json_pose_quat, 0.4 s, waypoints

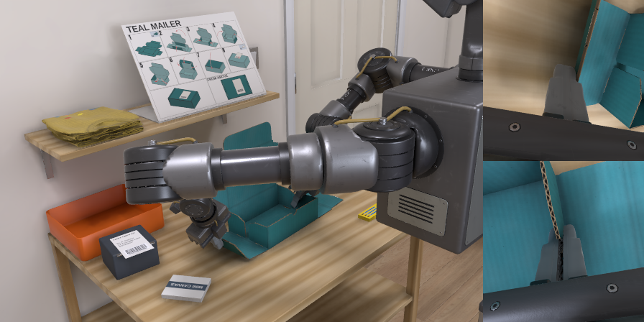R 584 -57 30, 47 5 -88, 11 -99 0, 3. L 533 285 54, 25 -40 -88, 10 -89 44, 0. Camera -368 898 714, 73 -57 -37, -63 -77 -6
{"right": {"position": [0.584, -0.057, 0.030], "rotation": [0.015, -0.968, -0.053, -0.244], "gripper": 0.003}, "left": {"position": [0.533, 0.285, 0.054], "rotation": [0.217, 0.967, 0.074, 0.112], "gripper": 0.000}}

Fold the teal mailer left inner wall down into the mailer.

{"right": {"position": [0.584, -0.056, 0.026], "rotation": [0.018, -0.968, -0.051, -0.243], "gripper": 0.000}, "left": {"position": [0.538, 0.245, 0.083], "rotation": [0.237, 0.962, 0.077, 0.113], "gripper": 0.015}}
